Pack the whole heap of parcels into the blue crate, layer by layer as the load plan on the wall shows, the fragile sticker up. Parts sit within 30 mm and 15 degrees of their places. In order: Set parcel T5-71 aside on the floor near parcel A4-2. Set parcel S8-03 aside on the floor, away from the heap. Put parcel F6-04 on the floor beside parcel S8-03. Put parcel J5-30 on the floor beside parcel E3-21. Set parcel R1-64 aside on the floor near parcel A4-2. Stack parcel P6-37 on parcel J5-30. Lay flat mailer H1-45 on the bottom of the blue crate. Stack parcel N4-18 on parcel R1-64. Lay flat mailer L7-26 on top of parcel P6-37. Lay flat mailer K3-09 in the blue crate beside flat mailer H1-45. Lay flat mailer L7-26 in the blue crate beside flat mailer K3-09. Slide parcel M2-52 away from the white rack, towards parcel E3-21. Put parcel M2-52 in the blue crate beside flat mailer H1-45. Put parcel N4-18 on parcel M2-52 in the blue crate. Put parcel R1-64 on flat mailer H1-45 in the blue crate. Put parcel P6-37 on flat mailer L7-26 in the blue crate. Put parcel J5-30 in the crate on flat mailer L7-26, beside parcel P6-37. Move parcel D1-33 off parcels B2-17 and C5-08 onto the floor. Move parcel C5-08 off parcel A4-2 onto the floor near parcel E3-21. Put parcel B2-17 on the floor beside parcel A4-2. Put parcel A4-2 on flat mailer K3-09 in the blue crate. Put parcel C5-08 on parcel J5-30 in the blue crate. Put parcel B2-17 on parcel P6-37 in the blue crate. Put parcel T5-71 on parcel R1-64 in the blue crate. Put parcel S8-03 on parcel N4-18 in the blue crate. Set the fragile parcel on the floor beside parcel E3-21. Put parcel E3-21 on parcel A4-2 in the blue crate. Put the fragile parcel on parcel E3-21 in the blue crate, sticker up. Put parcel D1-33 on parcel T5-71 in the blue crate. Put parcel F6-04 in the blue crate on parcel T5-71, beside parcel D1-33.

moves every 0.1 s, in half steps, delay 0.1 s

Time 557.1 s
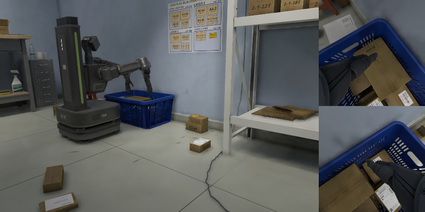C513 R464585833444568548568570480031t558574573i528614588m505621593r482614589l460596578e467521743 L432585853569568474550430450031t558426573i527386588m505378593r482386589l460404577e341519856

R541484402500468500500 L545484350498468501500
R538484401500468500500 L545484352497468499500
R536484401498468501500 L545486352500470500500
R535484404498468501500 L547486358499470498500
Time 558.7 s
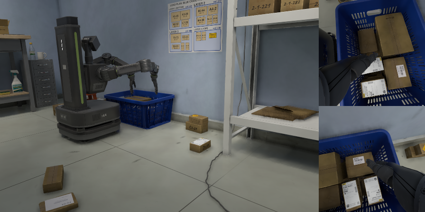C513 R476581798431568524571570506031t558574573i528614588m505621593r482614589l460596578e473523713 L448581803573568500565430472031t558426573i527386588m505378593r482386589l460404577e373511832

L499498498 B482489481
B477485475
B471482470
B466479464
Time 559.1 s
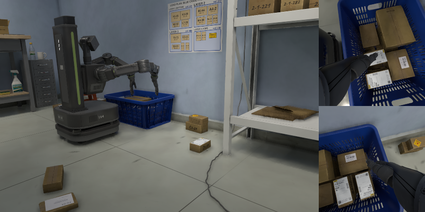C513 R478581781432568528571570502031t558574573i528614588m505621593r482614589l460596578e470523699 L450580788573568496563430468031t558426573i527386588m505378593r482386589l460404577e376511823

B461476459
B456474454
B451472449
B447469444
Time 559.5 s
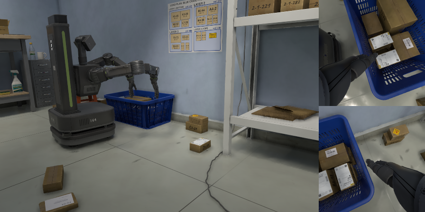C513 R479581745436568536571570493031t558574573i528614588m505621593r482614589l460596578e462523667 L452581755572568487559430460031t558426573i527386588m505378593r482386589l460404577e383511801

B444467441
B441466438
B438465436
B436463434
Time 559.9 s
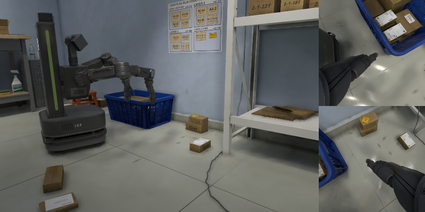C513 R472581695443568547568570481031t558574573i528614588m505621593r482614589l460596578e442523622 L447581710569568475551430451031t558426573i527386588m505378593r482386589l460404577e387511767

B435463432
B434463431
B434463431
L498498501 B435462432
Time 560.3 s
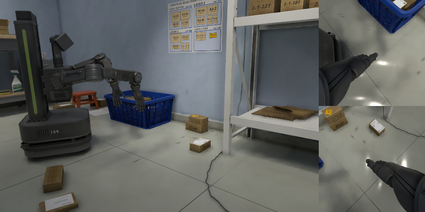C513 R454581641453568557563570468031t558574573i528614588m505621593r482614589l460596578e410523575 L432581660563568462541430441031t558426573i527386588m505378593r482386589l460404577e385511729

B436463433
B437464434
B439465437
B442466440
